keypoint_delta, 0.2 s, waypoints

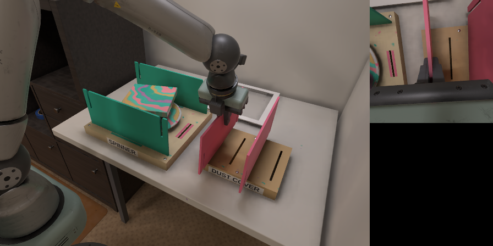R 109 389 528, 17 94 30, 86 0 -51, 5. Base. Camera 507, 0 61 80, 100 0 0

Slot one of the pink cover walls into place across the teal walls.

R500467500504499498496499503
